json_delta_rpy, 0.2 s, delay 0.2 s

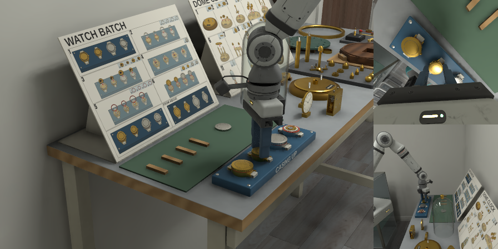R 391 332 48, -1 -1 -100, 92 -40 -1, 36. Camera -326 1073 565, 73 -55 -41, -61 -80 -1

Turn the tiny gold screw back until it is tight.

{"arm": {"position": {"x": 0.0, "y": 0.2, "z": 0.3}, "rotation": {"roll": 0.0, "pitch": 0.0, "yaw": -6.3}, "grip": 0.00}}
